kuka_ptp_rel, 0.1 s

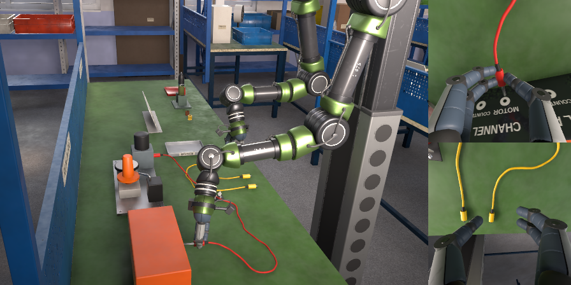R joints -3 -23 113 33 -96 85, 290 -170 901, -3 -13 -99, 18 -98 12, 58, tips 0 -38 146, 12 37 147, -12 37 147. L joints -4 6 77 -40 -71 -95, 528 255 855, 6 -2 -100, 34 94 0, 9, tips 0 14 144, 12 -14 144, -12 -9 146. Torso joints 787. Base. Camera 750 1144 1571, -25 -88 -41, -97 26 4

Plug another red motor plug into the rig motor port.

R: PTP_REL {A1 0.60, A2 -1.12, A3 -1.22, A4 0.97, A5 2.11, A6 -0.64}
R: GRIP(58.5)
L: PTP_REL {A1 0.00, A2 0.05, A3 -0.08, A4 0.00, A5 0.01, A6 0.01}
L: GRIP(0.0)
